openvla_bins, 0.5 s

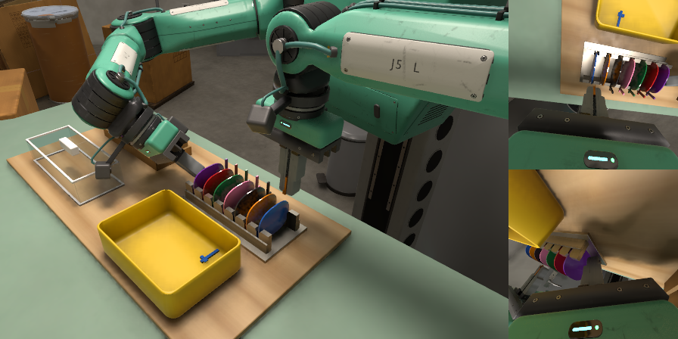R -82 15 653, 73 60 33, -43 3 90, 0. L 52 21 547, -4 81 58, -72 -43 55, 3. Camera 1267, 0 -83 -56

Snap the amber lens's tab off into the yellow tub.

128 128 128 128 128 128 1 61 153 86 129 128 127 0
